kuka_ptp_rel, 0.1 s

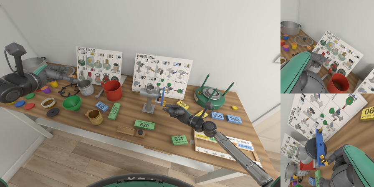R joints -11 40 -16 104 100 -21 44, 443 -140 163, 27 96 0, 83 -23 -50, 22, tips 15 24 124, 14 77 126, 7 44 75, -10 40 66, -21 39 60. L joints -16 53 20 134 37 -56 94, 469 301 366, 58 -58 -57, -71 -70 -1, 96, tips 15 12 123, 21 -106 124, 4 -106 125, -13 -107 122, -28 -104 102. Torso joints 447. Base. Head 0 46. Camera 82 0 648, 70 0 -72, 0 -100 0

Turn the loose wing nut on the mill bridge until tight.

R: PTP_REL {A1 0.19, A2 0.76, A3 -0.23, A4 0.64, A5 -0.72, A6 0.40, A7 1.51}
R: GRIP(16.9)
R: SET_index({index_x 0.0, index_y -1.4, index_z -0.4})
